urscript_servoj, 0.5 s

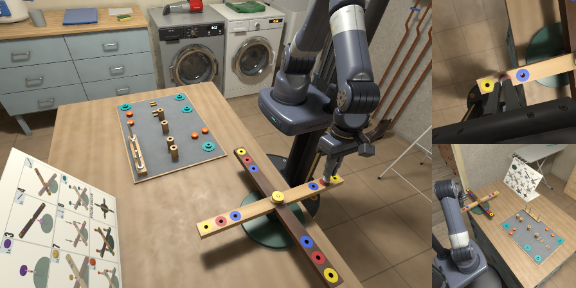R joints -69 37 85 1 50 -25, 234 461 130, 3 13 -99, 100 6 4, 8. Torso joints 533. Base. Camera 696 766 636, -27 -69 -67, -94 34 2
servoj([-1.2037, 0.6436, 1.4921, 0.0166, 0.8748, -0.4434])
rq_move(236)
set_torso([0.533])
set_base([0.000, 0.000, 0.0000])

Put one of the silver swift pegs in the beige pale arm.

servoj([-1.2038, 0.6660, 1.5006, 0.0173, 0.8444, -0.4440])
rq_move(255)
set_base([0.000, 0.000, 0.0001])
